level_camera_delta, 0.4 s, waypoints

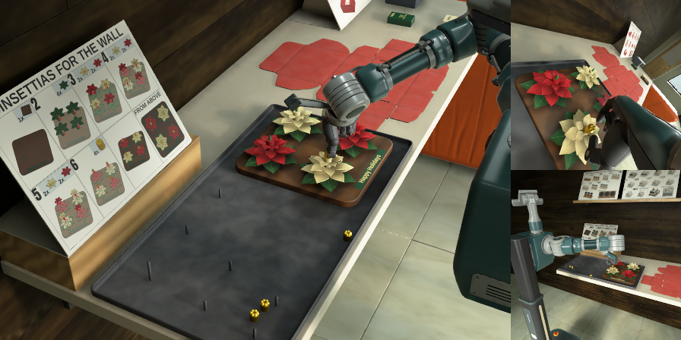R 159 856 1227, 0 100 0, 5 0 100, 13, tips 17 27 106, 17 67 108, 6 43 68, -10 41 59, -22 41 53. Base. Camera 955, 0 60 80, 100 1 0

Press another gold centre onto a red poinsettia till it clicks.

R439491352500467500501t500500500i500501500m500501505r500499506l500499505 B500500500
